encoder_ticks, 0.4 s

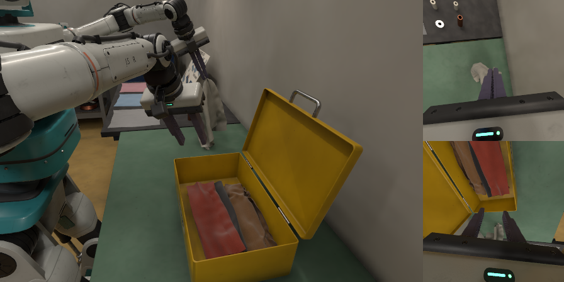R joints 108 53 -99 120 91 -62 -1, 469 -122 220, 33 35 -88, -90 39 -19, 50. L joints 114 45 -98 98 81 -91 -38, 568 274 294, 42 21 -88, 90 -2 42, 3. Torso joints 363. Base. Camera 398 -687 511, 19 87 -46, 98 -20 3
3273,2656,921,3414,3087,1342,2039,50,3350,2556,927,3158,2967,1015,1619,3,363,0,0,2048

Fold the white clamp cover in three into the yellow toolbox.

3245,2650,930,3464,3017,1407,2150,50,3382,2545,926,3207,2939,989,1539,1,363,0,0,2048
